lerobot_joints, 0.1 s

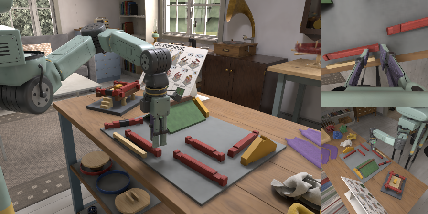R joints -35 108 84 129 73 83 -83, 536 -192 872, 0 0 -100, -19 -98 0, 30. Torso joints 618. Base. Camera 112 -749 1253, 58 73 -37, 78 -62 0
{"j1.pos": -35.1, "j2.pos": 107.9, "j3.pos": 84.3, "j4.pos": 129.1, "j5.pos": 72.7, "j6.pos": 83.2, "j7.pos": -83.0, "grip.pos": 25, "t1.pos": 617.8, "forward.pos": 0.0, "left.pos": 0.0, "turn_left.pos": 0.0}

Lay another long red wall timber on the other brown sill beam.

{"j1.pos": -37.4, "j2.pos": 105.8, "j3.pos": 82.6, "j4.pos": 130.4, "j5.pos": 73.4, "j6.pos": 85.4, "j7.pos": -65.5, "grip.pos": 25, "t1.pos": 617.8, "forward.pos": 0.0, "left.pos": 0.0, "turn_left.pos": 0.0}
